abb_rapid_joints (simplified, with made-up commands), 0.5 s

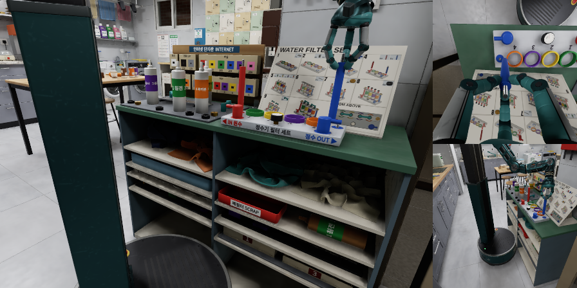R joints 6 30 72 -40 -94 -104, 546 -116 970, 0 0 -100, -5 100 0, 15, tips 0 -15 152, 14 8 152, -13 8 152. Torso joints 824. Base. Camera -57 -603 983, 39 85 -35, 91 -41 2
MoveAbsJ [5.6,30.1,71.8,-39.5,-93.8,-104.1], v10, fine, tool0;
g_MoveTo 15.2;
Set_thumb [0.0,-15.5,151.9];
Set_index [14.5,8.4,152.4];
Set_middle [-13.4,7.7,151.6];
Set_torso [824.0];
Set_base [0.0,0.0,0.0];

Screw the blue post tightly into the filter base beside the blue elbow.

MoveAbsJ [7.5,32.9,65.1,-39.1,-89.9,-103.4], v60, fine, tool0;
g_MoveTo 0.3;
Set_thumb [0.0,7.2,138.1];
Set_index [-17.5,-5.6,130.4];
Set_middle [12.6,-5.3,134.6];
Set_base [0.1,0.0,0.0];
